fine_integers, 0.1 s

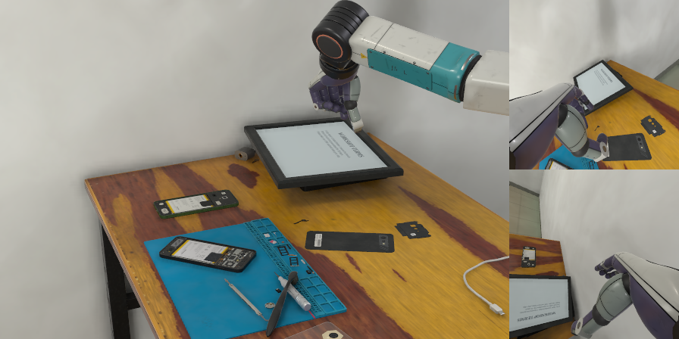R 540 13 493, 0 0 -100, 100 0 0, 93, tips 15 -10 122, 21 103 119, 4 105 123, -13 105 119, -28 101 98. L 427 346 231, -17 -11 -98, -60 80 2, 29, tips 15 -14 115, 16 -81 115, 7 -36 86, -9 -31 77, -18 -32 69. Camera 44 1599 692, 38 -84 -39, -91 -40 -2
54050,1297,49344,-22210,-22207,20,9310,1482,-972,12204,2128,10338,11906,393,10507,12291,-1256,10536,11947,-2838,10149,9843,42686,34586,23065,9287,-27937,693,2881,1549,-1432,11531,1558,-8062,11527,651,-3565,8590,-869,-3121,7731,-1823,-3197,6940

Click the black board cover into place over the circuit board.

54053,1299,49367,-22218,-22209,3,9310,1481,-970,12205,2128,10337,11907,393,10506,12291,-1256,10535,11947,-2838,10148,9844,43420,33424,22323,12749,-26598,1064,1103,1645,-2627,11327,1708,-6792,11324,652,-3359,8150,-868,-3009,7314,-1664,-3095,6520
